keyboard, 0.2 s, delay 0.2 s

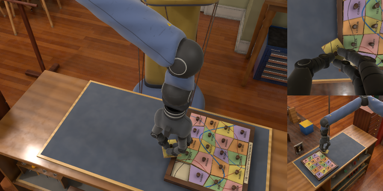R 85 761 475, 0 100 1, 89 1 -45, 0, tips 0 -11 176, 15 14 179, -15 4 175. Base. Camera 1646, 0 74 68, 100 0 0

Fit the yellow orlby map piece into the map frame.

> d6 f10 s15 e10
